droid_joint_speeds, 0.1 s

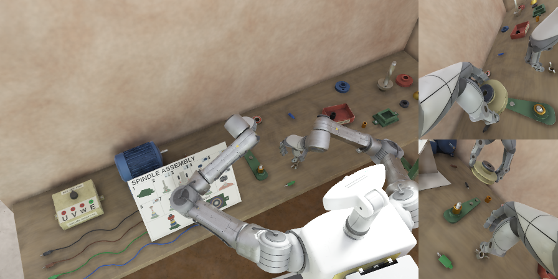R joints 50 37 -35 117 -136 93 -138, 552 -52 103, 0 1 -100, 93 37 1, 35, tips 14 25 134, 26 76 135, 7 77 135, -11 44 71. L joints 59 47 -44 114 61 -78 30, 658 103 172, 1 0 -100, -76 65 -1, 79, tips 11 -3 134, 25 -99 136, 7 -98 135, -11 -94 131. Torso joints 698. Camera -292 502 1518, 59 -14 -80, -29 -96 -5

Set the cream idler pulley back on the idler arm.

[-0.25, 0.22, 0.07, 0.12, -0.05, -0.11, 0.01, 0.66, 0.000, 0.000, 0.000, 0.000, 0.000, 0.000, 0.000, 0.000, 0.000, 0.000, 0.000, 0.000, -0.26, 0.00, -0.11, 0.45, -0.32, -0.04, 0.33, 0.39, 0.000, 0.000, 0.000, 0.000, 0.000, 0.000, 0.000, 0.000, 0.000, 0.000, 0.000, 0.000, 0.002]
